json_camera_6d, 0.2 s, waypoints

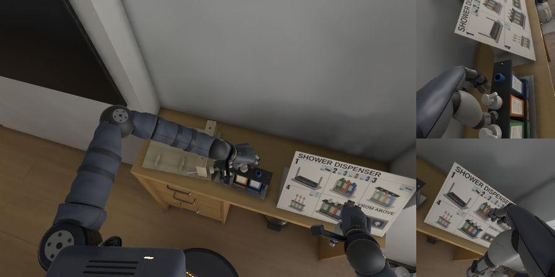R 381 255 805, 6 46 89, 42 -81 40, 96, tips 15 -12 123, 21 106 124, 4 106 125, -13 107 122, -28 104 102. L 139 105 1050, 4 40 92, -98 19 -4, 44, tips 15 -17 125, 24 -76 125, 6 -76 125, -10 -40 66, -21 -40 59. Base. Camera 1995, -6 -46 -89
{"right": {"position": [0.381, 0.255, 0.805], "rotation": [-0.904, -0.353, 0.242, 0.424, -0.815, 0.396], "gripper": 0.096, "thumb": [0.015, -0.012, 0.123], "index": [0.021, 0.106, 0.124], "middle": [0.004, 0.106, 0.125], "ring": [-0.013, 0.107, 0.122], "little": [-0.028, 0.104, 0.102]}, "left": {"position": [0.139, 0.105, 1.050], "rotation": [0.194, 0.896, -0.400, -0.980, 0.195, -0.038], "gripper": 0.044, "thumb": [0.015, -0.017, 0.125], "index": [0.024, -0.076, 0.125], "middle": [0.006, -0.076, 0.125], "ring": [-0.010, -0.040, 0.066], "little": [-0.021, -0.040, 0.059]}, "base": [0.000, 0.000, 0.000]}

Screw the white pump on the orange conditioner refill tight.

{"right": {"position": [0.382, 0.255, 0.805], "rotation": [-0.904, -0.353, 0.241, 0.423, -0.815, 0.396], "gripper": 0.096, "thumb": [0.015, -0.012, 0.123], "index": [0.021, 0.106, 0.124], "middle": [0.004, 0.106, 0.125], "ring": [-0.013, 0.107, 0.122], "little": [-0.028, 0.104, 0.102]}, "left": {"position": [0.141, 0.109, 1.060], "rotation": [0.460, 0.782, -0.421, -0.887, 0.430, -0.168], "gripper": 0.044, "thumb": [0.015, -0.017, 0.124], "index": [0.023, -0.076, 0.126], "middle": [0.007, -0.076, 0.125], "ring": [-0.010, -0.040, 0.066], "little": [-0.021, -0.040, 0.059]}, "base": [0.000, 0.000, 0.000]}
